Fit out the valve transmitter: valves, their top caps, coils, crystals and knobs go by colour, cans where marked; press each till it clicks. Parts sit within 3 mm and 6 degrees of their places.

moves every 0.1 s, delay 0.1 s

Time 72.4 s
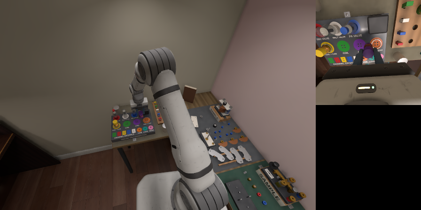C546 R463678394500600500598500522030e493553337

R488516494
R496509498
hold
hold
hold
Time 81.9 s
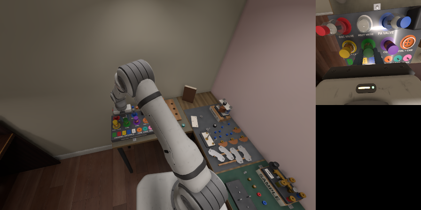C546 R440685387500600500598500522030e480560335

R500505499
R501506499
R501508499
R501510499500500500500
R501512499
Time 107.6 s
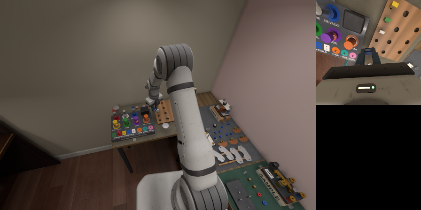C546 R489674402500600501574499567020e509549339

R475495481499483500500
R475498481500483500500
R475500481500482500500
R475503481500482500500
R475504481500482501500
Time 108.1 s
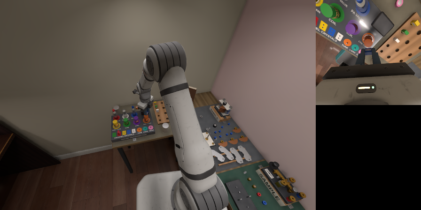C546 R476674392501600500549500587020e501546334

R476504481500482501500
R476505481500482500500
R475506481500482500500
R475507481500482500500
R477507482500482500500
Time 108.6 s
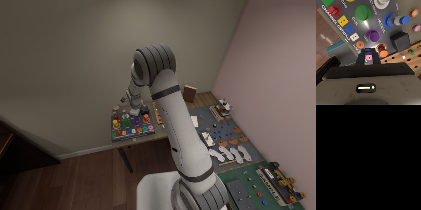C546 R462677382500600501517499599020e493546330

R477508482499482500500
R477510482499482500500
R477512483500483501500
R480514485500485501500
R484515487500487500500
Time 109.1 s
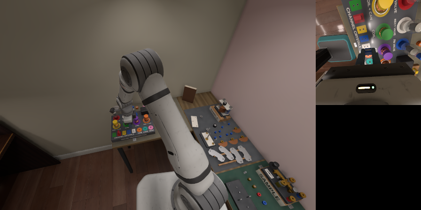C546 R450682373500600500485500599020e485550328

R489516492500492500500
R494515495
R498509498
hold
hold
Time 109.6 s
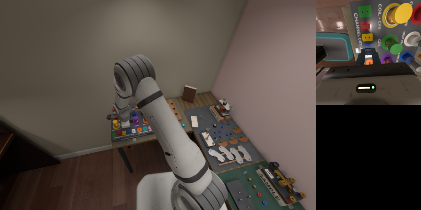C546 R447688370500600500478500598020e481553329

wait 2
R500501500
R499503500
R499504500
R500505500
R500505500
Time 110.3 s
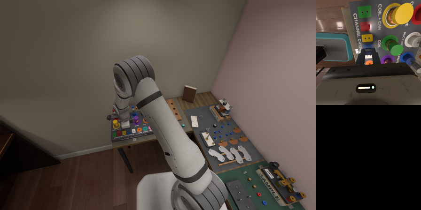C546 R447690370500600500478500598020e480554330

R500505500
R500505499
R500506500
R500506500
R500505500
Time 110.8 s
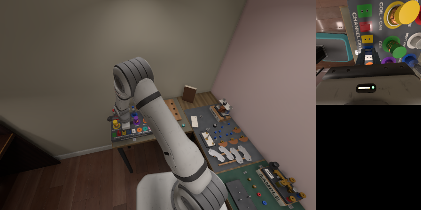C546 R447693370500600500478500598020e479556331

R501507499
R501509499
R501512499
R501514499
R501515499
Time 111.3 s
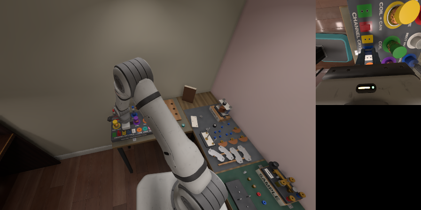C546 R446693371499600500478499598020e479557332

R501517499
R501518499
hold
R501519499
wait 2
R501510499499500499507
R500503500499500499510
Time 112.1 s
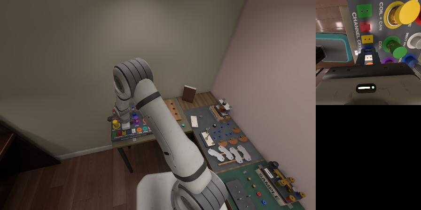C546 R446693371499600501478499598020e479557332

R500501500500500500509
hold
hold
R500499500
hold
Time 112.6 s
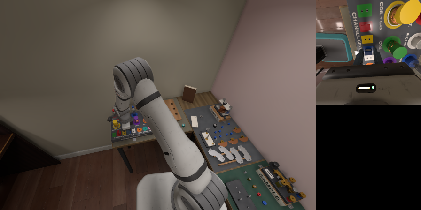C546 R447693370500600500478500598029e479556331

hold
R500490500
R500480500
R502477501500505500500
R504480503500510500500
